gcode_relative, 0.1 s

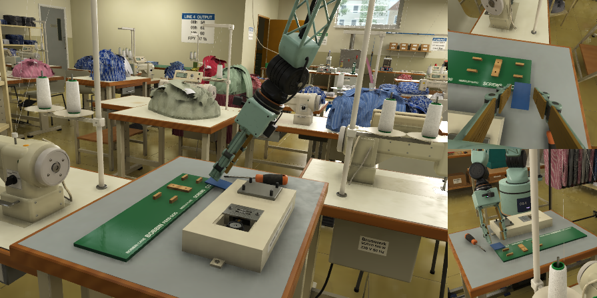R 749 -452 58, 49 0 -87, 0 -100 -1, 65. Base. Camera 377 505 417, 35 -90 -28, -93 -38 5

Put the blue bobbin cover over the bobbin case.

G91 G1 X0.9 Y0.1 Z-3.9
